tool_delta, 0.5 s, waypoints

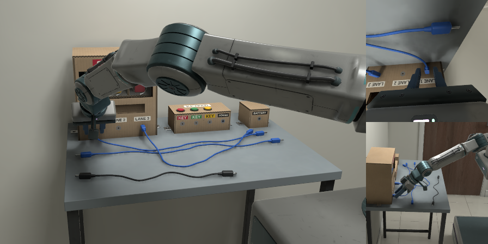R -244 399 1006, -18 74 65, -96 0 -27, 32. Camera 441, 1 34 94, 100 -3 0

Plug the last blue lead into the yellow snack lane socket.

R506504464471506467500
